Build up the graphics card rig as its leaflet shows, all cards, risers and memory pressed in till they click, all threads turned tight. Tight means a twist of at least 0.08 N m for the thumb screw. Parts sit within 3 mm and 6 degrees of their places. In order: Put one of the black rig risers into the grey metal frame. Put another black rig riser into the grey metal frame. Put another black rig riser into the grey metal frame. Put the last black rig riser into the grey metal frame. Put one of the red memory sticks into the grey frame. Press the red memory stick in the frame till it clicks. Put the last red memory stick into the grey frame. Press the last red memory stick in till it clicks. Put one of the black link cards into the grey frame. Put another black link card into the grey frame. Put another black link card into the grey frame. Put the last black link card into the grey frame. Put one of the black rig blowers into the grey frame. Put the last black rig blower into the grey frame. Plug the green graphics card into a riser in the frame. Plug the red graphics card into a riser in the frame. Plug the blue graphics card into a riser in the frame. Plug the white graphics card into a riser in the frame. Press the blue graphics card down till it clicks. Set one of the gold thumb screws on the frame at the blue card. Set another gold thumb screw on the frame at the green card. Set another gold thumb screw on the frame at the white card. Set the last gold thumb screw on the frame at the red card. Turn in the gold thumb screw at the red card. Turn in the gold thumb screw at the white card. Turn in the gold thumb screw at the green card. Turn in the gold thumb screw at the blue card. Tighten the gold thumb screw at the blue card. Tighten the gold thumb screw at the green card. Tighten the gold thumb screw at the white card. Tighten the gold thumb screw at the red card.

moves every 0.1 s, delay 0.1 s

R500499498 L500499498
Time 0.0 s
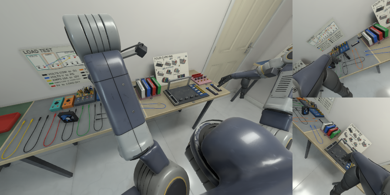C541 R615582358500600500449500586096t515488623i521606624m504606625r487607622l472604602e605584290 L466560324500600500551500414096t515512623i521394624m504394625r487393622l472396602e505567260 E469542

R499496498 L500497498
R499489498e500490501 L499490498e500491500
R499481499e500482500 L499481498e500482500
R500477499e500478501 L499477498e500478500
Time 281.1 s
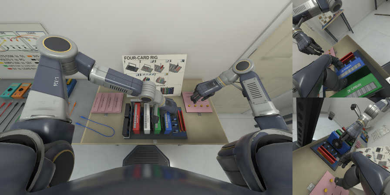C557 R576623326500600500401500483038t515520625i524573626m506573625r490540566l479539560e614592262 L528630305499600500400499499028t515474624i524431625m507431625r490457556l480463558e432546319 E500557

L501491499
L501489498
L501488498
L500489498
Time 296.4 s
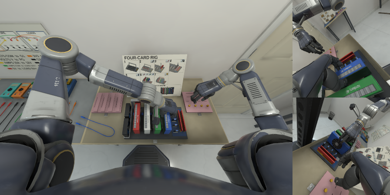C557 R576623326500600500401500483038t515520625i524573626m506573625r490540566l479539560e614592262 L528631305500600500400500494028t515475624i524432625m506431625r490457556l480463558e432547319 E500557

L503491499
L503490499
hold
hold
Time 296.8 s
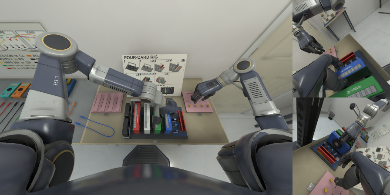C557 R576623326500600500401500483038t515520625i524573626m506573625r490540566l479539560e615592262 L528630305500600500400500494029t515475624i524432625m506431625r490457556l480463558e433545319 E500557

hold
L500496498
L499499498
L497502498500500498500
L495505498
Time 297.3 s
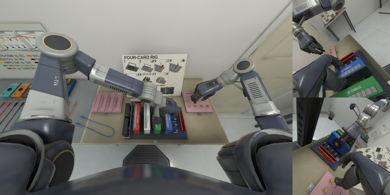C557 R576623326500600500401500483038t515520625i524573626m506573625r490540566l479539560e615592262 L529630305500600500400500494029t515475624i524432625m506431625r490457556l480463558e433545319 E500557

L494508499
L494511499500499499500
L493512499
L493513499
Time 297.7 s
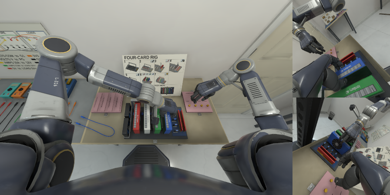C557 R576623326500600500401500483038t515520625i524573626m506573625r490540566l479539560e614592263 L528631305504600500400504494028t515475624i524432625m506431625r490457556l480463558e431548319 E500557

L493514500500500501500
L492514500
L493515500
L493514500
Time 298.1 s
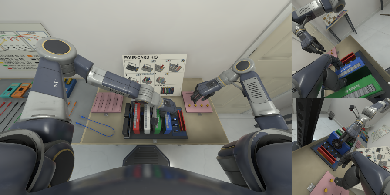C557 R576623326500600500401500483038t515520625i524573626m506573625r490540566l479539560e615592263 L528631306505600501400505494028t515473624i524431625m506430625r490457556l480463558e430548319 E500557

L495511500
L497507499500500503500
L498504499500500503500e507495501
L499501499
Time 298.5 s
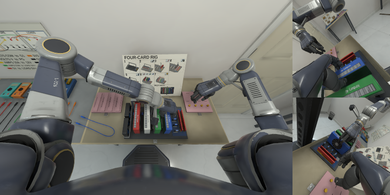C557 R576623326500600500401500483038t515520625i524573626m506573625r490540566l479539560e615592263 L528631305503600501400503494028t515474624i524431625m505430625r490457556l480463558e431548319 E500557

L499501499
L499501499500500501500
hold
hold
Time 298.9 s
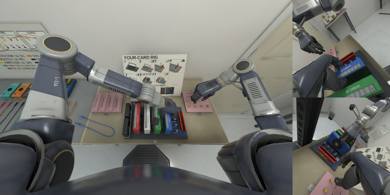C557 R576623326500600500401500483038t515520625i524573626m506573625r490540566l479539560e615592263 L528631305502600500400502494028t515474624i524431625m505430625r490457556l480463558e432546319 E500557

R499510502t500506500i499495500m500496500e502496501 L498500499t504469488i498516495m500516494l500501501
R499520506i500494500m500495500e502494502 Lt501489498i499506499m500506499
R499527509t500506500i500494500m500495500e498500505 L499499499t500501500i500499500m500499500l500499500
R498531510t500503499i500498499m500499499e494507507 L498498499t500502500i500498500m499498500l500499499
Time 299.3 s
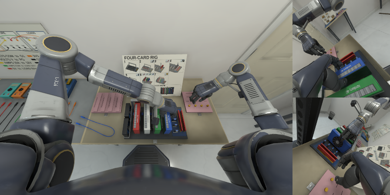C557 R576629328500600500401500483029t515525625i524568626m506569625r490540566l479539560e615591263 L528631305502600500400502494030t515475624i524431625m506430626r490457555l480464558e432546319 E500557

R498532510t500509498i499496499m500496499r500500499l500500499e493509508 L498490499t500502500i500497500m499497500
R499531510t500501500i500499500m500498500r500499500l500499500 L496480499t500503500i500496500m500496500l501500500
R499526507i500500501r500500501l500499500 L487475499t500506500i500496500m501496500r500502504l500499501
R499520503t500496501r500500501l500500501 L477475500500499500500t500504500i500498500m501498500r500501504
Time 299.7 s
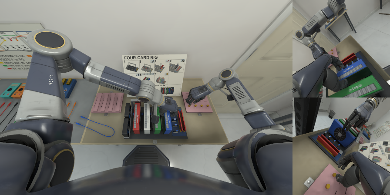C557 R576644332500600499401500483021t515530624i524565625m506566625r490540566l479539559e612595266 L527625305502600501400502494037t515478624i524426626m505425626r490457555l480463558e431543318 E500557

R498511501 L464482501t500502500i499501500m501502499r500502507l500498502e463483484
L454491502500499500500r500501504l500499501
R499499499 L450495502500498500500t500499500r500500502
L449495502r500500502e448502469
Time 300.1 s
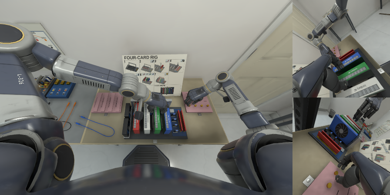C557 R576648333500600500401500483024t515527625i524566626m506566625r490540567l478539560e610597267 L510618306502600501400502492040t515481624i523426625m507426625r490459562l479461559e415536311 E500557

L448495502499499501500e449508464
L449495503499499501500r500500502e446522458
L449496503500499501500r500500502e451526453
L449495502500499501500r500500502e459519449
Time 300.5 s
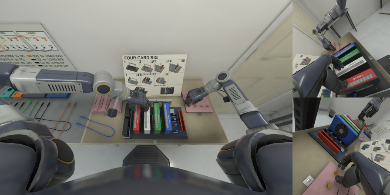C557 R576648333500600500401500483024t515527625i524566626m506566625r490540567l478539560e611597267 L487616308502600500401502490039t515480624i523427625m507426625r490459564l479461559e391540295 E500557

L449495503500498501500e467514447
L449495503e475513448
L448495503499499501500r500501501e481512450
L448495503499499501500e487509454
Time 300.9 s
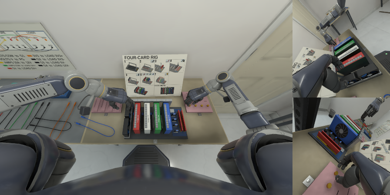C557 R576648333500600500401500483024t515527625i524566626m506566625r490540567l478539560e611597267 L465614310501600501401501488039t515480624i523427625m507426625r490459565l479461559e375547271 E500557

L449496503499498501500e491508457
L449496504e494507462
L448495504500499501500e498505468
L448495504500499501500e500502475
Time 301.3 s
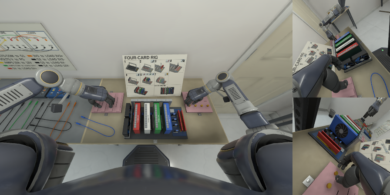C557 R576648334500600500401500483024t515527625i524566626m506566625r490540567l478539560e611597267 L442612311501600501401501485039t515480624i523427625m507426625r490460566l479461559e371552250 E500557

L450495503499498501500e500503479
L452495503e501500486
L461497502e500500490
L472497502500499501500e501501496
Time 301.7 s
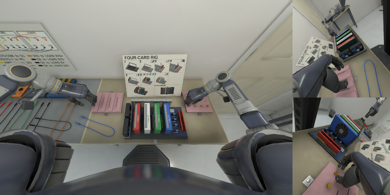C557 R576648334500600500401500483024t515527625i524566626m506566625r490540567l478539560e611596267 L421609313501600500401501483039t515480624i523427625m507426625r490460566l479461559e371552240 E500557

Re501499500 L485498501e500499499
hold
hold
hold
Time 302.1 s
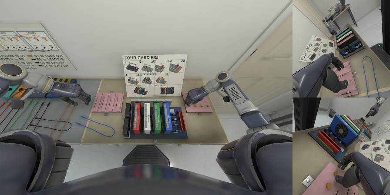C557 R576648334500600500401500483024t515527625i524566626m506566625r490540567l478539560e611596267 L415609313500600500402500483039t515480624i523427625m507426625r490460566l479461559e371553238 E500557

hold
hold
R500499499
R500498500 L501499500
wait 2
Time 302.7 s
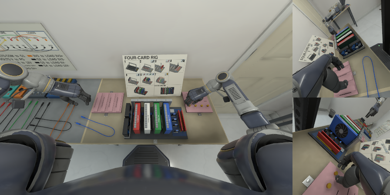C557 R576648334500600500401500483024t515527625i524566626m506566625r490540567l478539560e611596267 L415609314500600500402500483039t515480624i523427625m507426625r490460566l479461559e371553238 E500557

hold
R501507498
R502513498501499500500
R502514498
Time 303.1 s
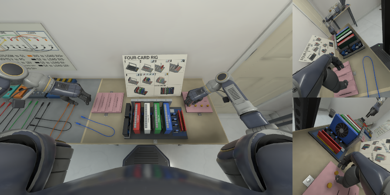C557 R576650334500600500402500483024t515527625i524566626m506566625r490540567l478539560e611597267 L415609314500600500402500483039t515480624i523427625m507426625r490460566l479461559e371553238 E500557

R501512499
R500507499
hold
hold
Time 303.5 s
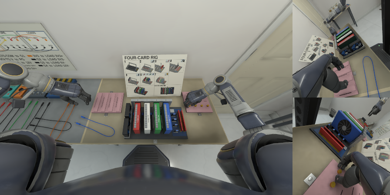C557 R577654333500600500402500482024t515527625i524566626m506566625r490540567l478539560e610599267 L415609314500600500402500483039t515480624i523427625m507426625r490460566l479461559e371553238 E500557

Rt500505500i500494500m500496500
Rt500506500m500495500
Ri500493500
Rt500505500i500493500m500495500
Rt500505500i500493500m500495500
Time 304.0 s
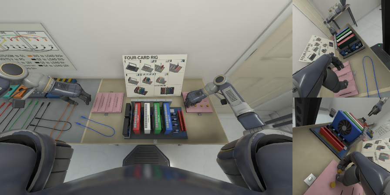C557 R577654333500600501402500482014t515532625i524560626m506562625r490540567l478539560e610599267 L415609314500600500402500483039t515480624i523427625m507426625r490460566l479461559e371553238 E500557

Rt500505500i500493499m500495500
Rt500500499i500498499m500495500
Rt500504498i499496498m500499499r500500499
Rt501509497i499495498m500498498r500500498l501500498
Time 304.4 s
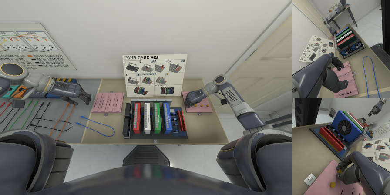C557 R577654333500600501402500482007t515534625i524555626m506557626r490540567l478539560e610599267 L415609314500600500402500483039t515480624i523427625m507426625r490460566l479461559e371553238 E500557

Rt501513496i499494498m500497497r500500497l501500497
R501499499t501510498i499495499r500500497
R500494499r500500497l501500497
R499488499r500500497
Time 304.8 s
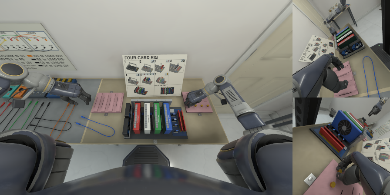C557 R577654333500600500402500482005t515536624i525554626m506558625r490540564l479539558e610599267 L415609314500600500402500483039t515480624i523427625m507426625r490460566l479461559e371553238 E500557

R494480499r500500497l501500498
R486474498r500500497l500500498e505492502
R475468496
R466463495r500501497l500500498
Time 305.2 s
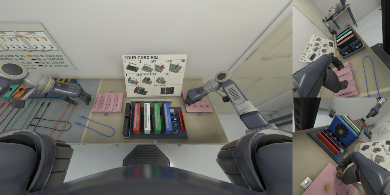C557 R574646333500600501402500482005t515536625i525554626m506558625r490540560l479539555e611596267 L415609314500600500402500483039t515480624i523427625m507426625r490460566l479461559e371553238 E500557

R462462495
R462462496e500490515
R462462496t501510497i498494498r500501498l500501499e499487519
R462462495t501511496m500495498e497487521
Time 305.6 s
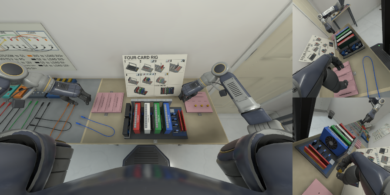C557 R558629332501600501402501482005t515536625i525554626m506558625r490541558l479539553e612593271 L415609314500600500402500483039t515480624i523427625m507426625r490460566l479461559e371553238 E500557

R462464495l500501499e495487524
R461468495r499501499l500501499e493487525
R461485495i498493497l500501499e490494522
R464504496m500494498r499502499l500501499
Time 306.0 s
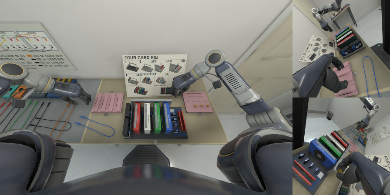C557 R540613330501600501402501482005t515537624i524554626m506558625r490542556l478540552e610587281 L415609314500600500402500483039t515480624i523427625m507426625r490460566l479461559e371553238 E500557

R477517497
R490522498
R497515498
hold
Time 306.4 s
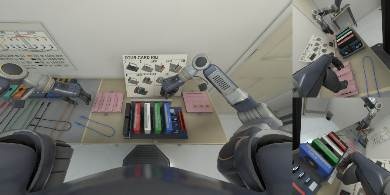C557 R529619329500600500402501482005t515536624i524554626m506558625r490543556l478541551e606590285 L415609314500600500402500483039t515480624i523427625m507426625r490460566l479461559e372553238 E500557

hold
hold
R501501499
R501503498
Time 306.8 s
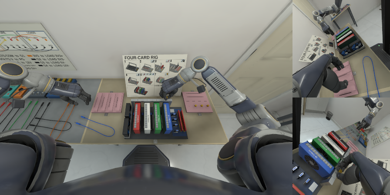C557 R529620329500600501402500482005t515536624i524554626m506558625r490543556l478541551e606591285 L415609314500600500402500483039t515480624i523427625m507426625r490460566l479461559e371553238 E500557

R501503498
R501502499
R501503499
R500503499
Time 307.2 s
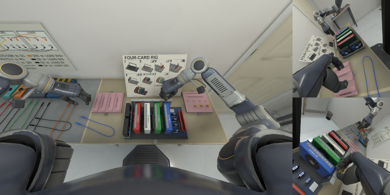C557 R529621329500600501402500482005t515536624i524554626m506558625r490543556l478541551e605592284 L415609314500600500402500483039t515480624i523427625m507426625r490460566l479461559e371553238 E500557

R500504499
R500505499500504500500
R501504499500523500500i499495498e507506483
R501501499500542500500
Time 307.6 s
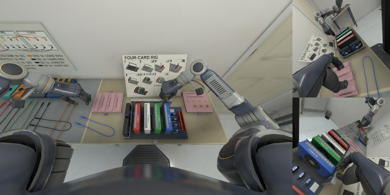C557 R529624329500600500401500489005t515536624i524553625m506557625r490543556l478541551e605593283 L415609314500600500402500483039t515480624i523427625m507426625r490460566l479461559e371553238 E500557

R501500499500551500500
R501500499500553500500
R501500499500553500500
R501500500501549500500
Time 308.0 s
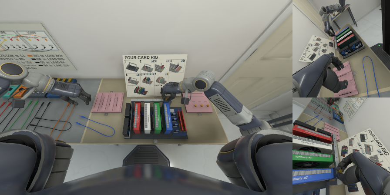C557 R529623329501600499421501561005t515536624i525554625m506558625r490543556l478541551e608598271 L415609314500600500402500483039t515480624i523427625m507426625r490460566l479461559e371553239 E500557

R501500500501530500500
hold
R501500500500502500500
hold
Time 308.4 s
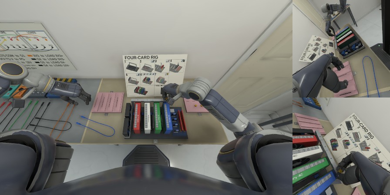C557 R529623329500600500448500585005t515536624i525554625m506557625r490543556l478541551e605603270 L415609314500600500402500483039t515480624i523427625m507426625r490460566l479461559e372553239 E500557

hold
Rt501509497i499496498m500496498
R501499499t500503499i499499499m500499499
Rt500499500i500501500m500501500
R502496500t500498500i500502500m500502500
R503488500500498500500t500497500i500503500m500503500
R506480499500496500500t500496500i500504500m500504500
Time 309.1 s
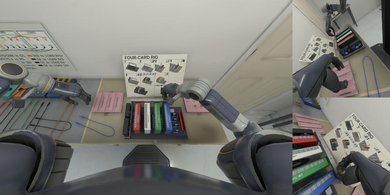C557 R529623329500600500448500586009t515534624i525556626m506559625r490543556l478541551e605603270 L415609314500600500402500483039t515480624i523427625m507426625r490460566l479461559e371553239 E500557

R515479500500491500500t500493500i500510500m500507500r500498504l500499504
R525483501500486500500t500495500i499509500r500499504l500499503
R531496501500483500500r500498507l501498506
R532509501500481500500l501500503
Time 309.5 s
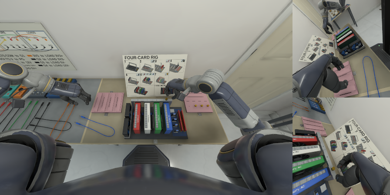C557 R536615329501600500437500578022t515528624i525565626m506565625r490542559l478540553e610598269 L415609314500600500402500483039t515480624i523427625m507426625r490460566l479461559e372553238 E500557

R532515502500481500500r500500504l500500503
R532517502500481500500r500500502l500500502e505499481
R532518502500481500500r500500502
R533517502500481500500
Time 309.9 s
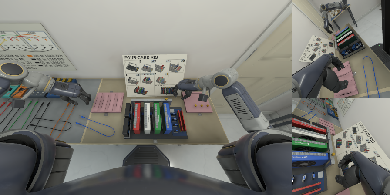C557 R550620331500600500418500557024t515528624i524567625m506567625r490541564l478540557e612598259 L415609314500600500402500483039t515480624i523427625m507426625r490460566l479461559e371553239 E500557

R533517502500481500500l501500501
R532517502500481500500r500499501
R532518502500481500500l501500501
R532517502500481499500
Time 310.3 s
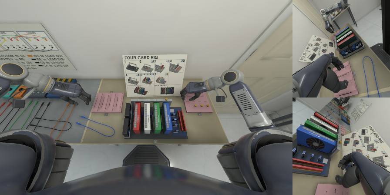C557 R564628332500600500405500531025t515527624i524567625m506567625r490541565l479540559e613598257 L415609314500600500402500483039t515480624i523427625m507426625r490460566l479461559e371553239 E500557

R532517502500481499500e504490512
R532517502501481500500e504489514
R531519502501481500500
R529521502500482499500
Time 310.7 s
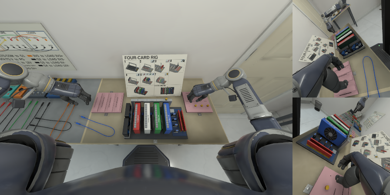C557 R578636333500600500400500502025t515527624i524567625m506567625r490540566l479539559e614594261 L415609314500600500402500483039t515480624i523427625m507426625r490460566l479461559e371553238 E500557

R520523501500488499500
R510523500500494499500
R504515499
hold
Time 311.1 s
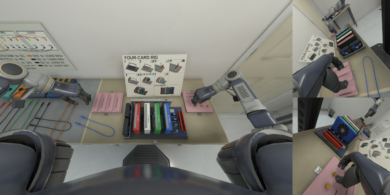C557 R587646334500600500401500483025t515527624i524567625m506567625r490540566l479539559e613594266 L415609314500600500402500483039t515480624i523427625m507426625r490460566l479461559e371553238 E500557

hold
hold
R501506499
R501512499
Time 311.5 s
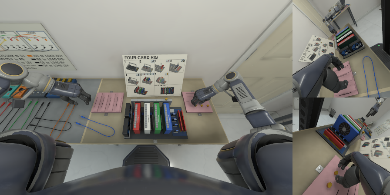C557 R588648334501600500401501483025t515527624i524567625m506567625r490540566l479539559e613594267 L415609314500600500402500483039t515480624i523427625m507426625r490460566l479461559e371553238 E500557

R500513499500499501500
R500510499
R500506499
Re501498500
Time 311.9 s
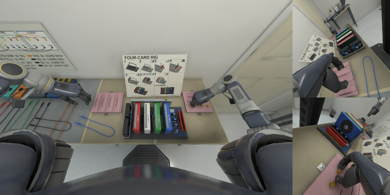C557 R588653334500600500402500482025t515527624i524567625m506567625r490540566l479539559e611596267 L415609314500600500402500483039t515480624i523427625m507426625r490460566l479461559e371553238 E500557

hold
hold
Rt500504500i500496500m500496500
Rt500505500i500495500
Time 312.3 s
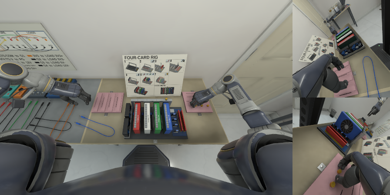C557 R588653334500600500402500482024t515528624i524567625m506566625r490540566l479539559e612596267 L415609314500600500402500483039t515480624i523427625m507426625r490460566l479461559e371553238 E500557

Ri500495500m500495500
Rt500504500i500495500m500495500
Rt500504500i500495500m500495500
Ri500495500m500495500
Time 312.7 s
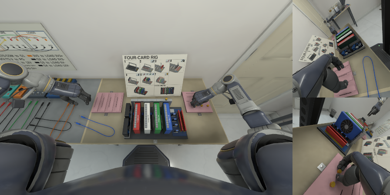C557 R588653334500600500402500482013t515533624i524560626m506560625r490540566l479539559e612596267 L415609314500600500402500483039t515480624i523427625m507426625r490460566l479461559e371553238 E500557

Rt499504500i500494500m500495500
Rt499499500i500496500m500499500
Rt500504499i499498499m500499499
Rt501509497i499497498m500497498r500501498l500500498
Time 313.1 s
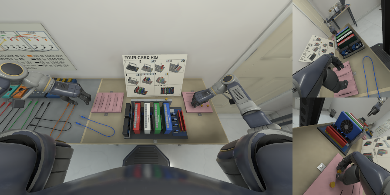C557 R588653334500600500402500482009t515534625i524556626m506557626r490540566l479539559e612596267 L415609314500600500402500483039t515480624i523427625m507426625r490460566l479461559e371553238 E500557

R501499499t501512496r500500497
R500494499t501508498l501500497
R499488499t501508498i499495499m499496499r500500497
R494481498m499495498r500500497l501501498
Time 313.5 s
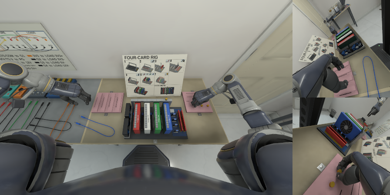C557 R588652334500600500402500482007t515536624i524557625m507558625r490540563l479539557e612595267 L415609314500600500402500483039t515480624i523427625m507426625r490460566l479461559e371553238 E500557

R487476498i499495498l500500498
R474473498m500496498r500500497l500500498e503494500
R463472497
R458472496r500501497l500501498
